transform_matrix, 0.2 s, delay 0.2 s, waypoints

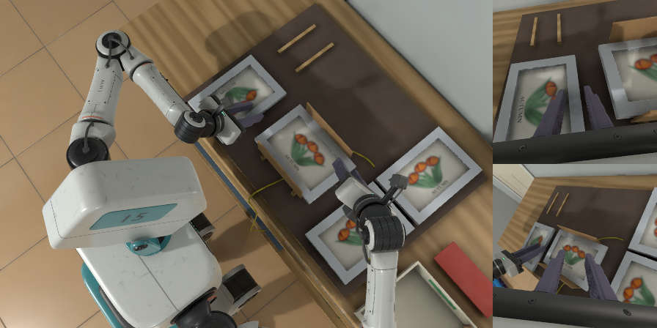R 496 -136 1036, 31 62 -72, 32 -78 -53, 38. L 462 174 853, 70 1 -71, 2 -100 0, 35. Base. Camera 162 -298 2160, 14 27 -95, 79 -61 -5
right matrix: 0.892 0.324 0.314 0.496 0.065 -0.780 0.622 -0.136 0.447 -0.535 -0.717 1.036; gripper: 0.038
left matrix: 0.711 0.024 0.703 0.462 0.019 -1.000 0.014 0.174 0.703 0.003 -0.711 0.853; gripper: 0.035
base: 0.000 0.000 0.000

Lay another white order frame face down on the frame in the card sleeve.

right matrix: 0.907 0.391 0.157 0.492 0.118 -0.593 0.797 -0.148 0.405 -0.704 -0.583 1.072
left matrix: 0.711 0.023 0.703 0.462 0.019 -1.000 0.013 0.174 0.703 0.004 -0.711 0.847; gripper: 0.000
